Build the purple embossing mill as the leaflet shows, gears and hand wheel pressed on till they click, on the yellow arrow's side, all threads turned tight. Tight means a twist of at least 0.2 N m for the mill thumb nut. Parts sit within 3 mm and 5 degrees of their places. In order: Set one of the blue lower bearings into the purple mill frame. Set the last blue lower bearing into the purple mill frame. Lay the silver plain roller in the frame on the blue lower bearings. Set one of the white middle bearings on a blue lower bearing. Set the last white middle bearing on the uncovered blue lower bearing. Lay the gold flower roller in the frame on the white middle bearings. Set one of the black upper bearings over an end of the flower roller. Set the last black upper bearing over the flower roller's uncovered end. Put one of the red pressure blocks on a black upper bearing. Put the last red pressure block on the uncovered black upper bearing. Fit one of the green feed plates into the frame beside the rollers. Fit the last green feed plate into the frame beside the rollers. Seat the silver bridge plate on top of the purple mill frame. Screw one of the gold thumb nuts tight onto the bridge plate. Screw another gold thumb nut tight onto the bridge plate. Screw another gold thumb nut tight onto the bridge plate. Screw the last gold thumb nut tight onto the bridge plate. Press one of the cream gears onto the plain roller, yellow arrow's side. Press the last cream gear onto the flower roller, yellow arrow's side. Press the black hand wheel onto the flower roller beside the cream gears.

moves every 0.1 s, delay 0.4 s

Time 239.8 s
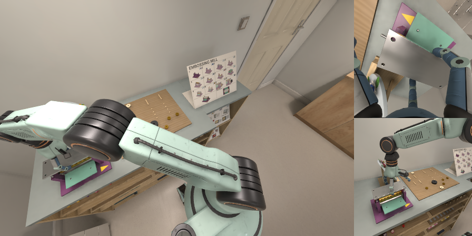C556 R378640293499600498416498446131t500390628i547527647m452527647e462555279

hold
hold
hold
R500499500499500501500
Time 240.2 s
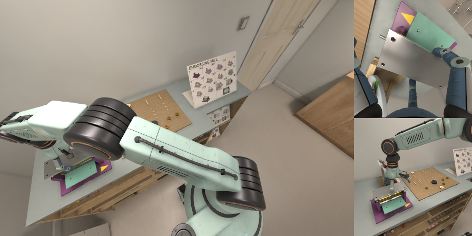C556 R379642293498600498416497446131t500390628i547527647m452527647e462555279

hold
R501500500500501501500
R501501499
R500502499
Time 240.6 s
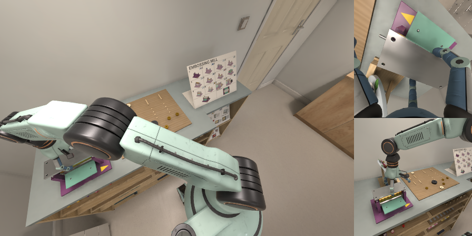C556 R379642294498600498416497446131t500390628i547527647m452527647e462555279

R500503500
R500502501
hold
hold
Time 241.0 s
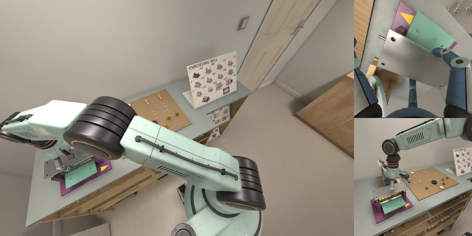C556 R379642293497600498415496447131t500390628i547527647m452527647e463554279

hold
hold
R500503500
R500507500
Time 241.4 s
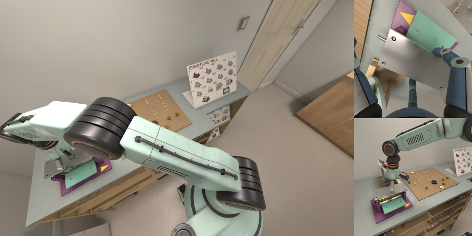C556 R379644294497600498415496447131t500390628i547528647m452527647e463555280

R500509500
R500508500
hold
R500507500
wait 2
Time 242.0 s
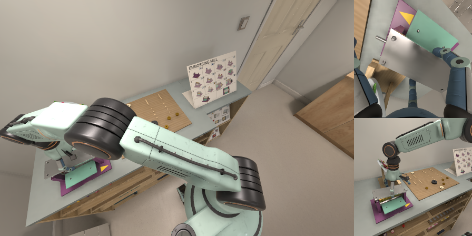C556 R378645294496600498415496447131t500390628i547527647m452527647e462555280

Rt500504503i510505500m491505500
Rt500500499i515508499m485507499
Rt500499499i515507498m484507498
R500501500i513506498m488506498
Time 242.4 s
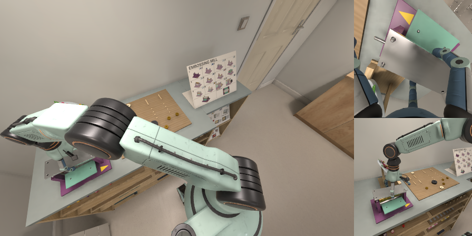C556 R379647294496600497415495447128t500390628i545528647m454527647e462556280

Ri504501500m497502500
Ri499499501m502500501
hold
Ri497498500
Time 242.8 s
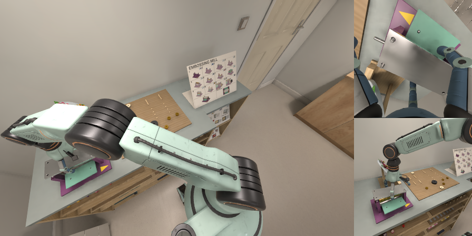C556 R379647294497600498415496447142t500391628i557534647m443532647e462556280

hold
hold
hold
hold
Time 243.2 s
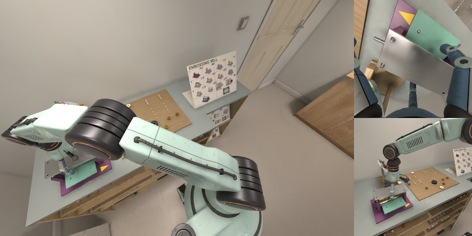C556 R379648294497600498415496447142t500390628i560534647m441534647e462556280

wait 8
R500493500
R500485500
R500482499
R501483500
R505485503
R510488507500500499500
